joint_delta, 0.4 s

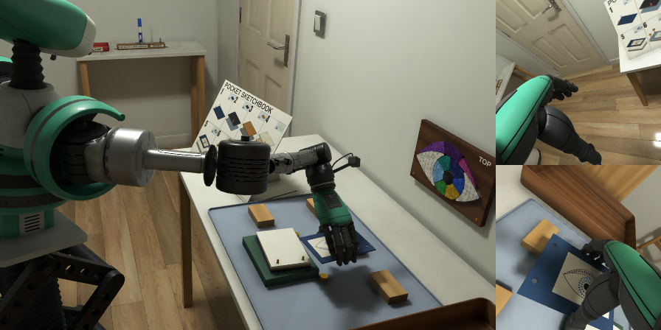R joints 102 59 -112 76 -113 97 -45, 508 -511 92, 3 -5 -100, -43 -90 3, 96, tips 0 -11 121, 22 107 121, 3 106 122, -15 108 118, -29 105 102. L joints 7 75 50 113 83 -104 12, 383 457 387, 0 0 -100, -100 0 0, 96, tips 15 12 123, 21 -106 124, 4 -106 125, -13 -107 122, -28 -104 102. Torso joints 227. Base. Camera -329 -978 771, 66 60 -45, 69 -72 3

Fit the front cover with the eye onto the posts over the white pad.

R453381547319764650881491t500513503i500495502m500496500r500496501l499503498 L500500500500500500500500 B500500500
